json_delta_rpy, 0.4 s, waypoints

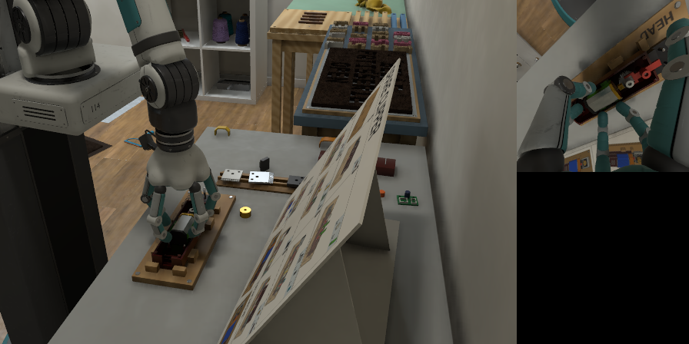R 399 -160 855, 0 0 -100, 99 12 0, 45, tips 0 -31 146, 111 -36 129, 18 25 147, -18 24 147, -41 -13 147. Base. Camera 770 -791 1364, -30 81 -50, 94 34 0

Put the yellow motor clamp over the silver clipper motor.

{"arm": {"position": {"x": 0.1, "y": -0.3, "z": 9.6}, "grip": 0.30, "thumb": {"thumb_x": 0.0, "thumb_y": 0.5, "thumb_z": 0.0}, "index": {"index_x": 0.0, "index_y": -0.1, "index_z": -0.1}, "middle": {"middle_x": 0.8, "middle_y": 1.7, "middle_z": 0.1}, "ring": {"ring_x": -1.8, "ring_y": 2.3, "ring_z": 0.2}, "little": {"little_x": 0.1, "little_y": -0.2, "little_z": 0.0}}, "base": {"forward": 0.1, "left": -0.1, "turn_left": 0.0}}
